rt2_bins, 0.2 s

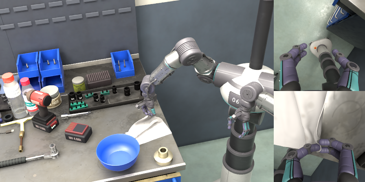R 250 -360 44, 0 -4 -100, -26 -97 4, 0, tips 0 -4 82, 8 5 84, -8 4 84. L 260 29 132, 22 -13 -97, -35 -94 5, 45, tips 0 29 96, 8 -27 97, -8 -28 97. Camera 1176 256 985, -66 -48 -58, -55 83 -7

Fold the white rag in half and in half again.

0 137 149 135 118 131 149 255 128 128 128 128 127 128 128 128 128 128 128 128 128 128 128 116 128 128 128 128 128 128 128 128 128
